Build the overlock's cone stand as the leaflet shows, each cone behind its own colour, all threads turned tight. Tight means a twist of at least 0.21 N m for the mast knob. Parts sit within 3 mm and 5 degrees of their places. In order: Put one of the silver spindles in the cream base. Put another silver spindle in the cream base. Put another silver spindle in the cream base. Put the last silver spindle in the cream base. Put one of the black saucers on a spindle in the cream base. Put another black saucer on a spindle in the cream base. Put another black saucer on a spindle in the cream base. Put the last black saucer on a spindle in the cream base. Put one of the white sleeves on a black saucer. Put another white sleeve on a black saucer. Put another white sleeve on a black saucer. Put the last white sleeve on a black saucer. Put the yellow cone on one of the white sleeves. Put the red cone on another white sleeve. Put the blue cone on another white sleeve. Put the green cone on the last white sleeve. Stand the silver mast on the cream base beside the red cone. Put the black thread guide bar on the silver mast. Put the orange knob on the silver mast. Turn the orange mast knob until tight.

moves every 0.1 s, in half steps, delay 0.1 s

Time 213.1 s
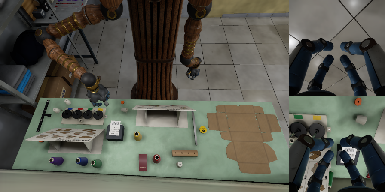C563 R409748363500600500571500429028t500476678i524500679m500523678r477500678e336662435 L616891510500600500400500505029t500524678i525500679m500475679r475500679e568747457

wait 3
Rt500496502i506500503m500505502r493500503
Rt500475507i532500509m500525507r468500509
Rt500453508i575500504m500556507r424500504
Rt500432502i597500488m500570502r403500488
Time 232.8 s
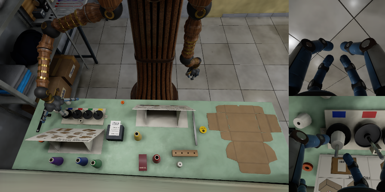C563 R317777359494600496567501426052t500464678i646500657m500536679r355500658e335665457 L616891510500600500400500505029t500524678i525500679m500475679r475500679e569747457

hold
R501498503
hold
hold
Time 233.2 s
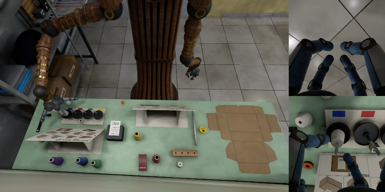C563 R317776359494600496567501426052t500464678i646500658m500536679r354500657e335665457 L616891510500600500400500505029t500524678i525500679m500475679r475500679e569747457

Rt500490504i495500504m500511503r505500504
Rt500470507i484500512m500534506r516500512
Rt500444504i473500517m500558503r528500518
Rt500444499i470500516m500562497r531500517
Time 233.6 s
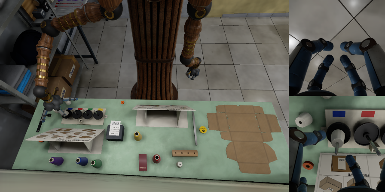C563 R317776360494600496567501426091t500445684i637500665m500555684r363500664e335665457 L616891510500600500400500505029t500524678i525500679m500475679r475500679e569747457

Rt500459494m500545493
Rt500477494i488500505m500523494
Rt500488496
hold
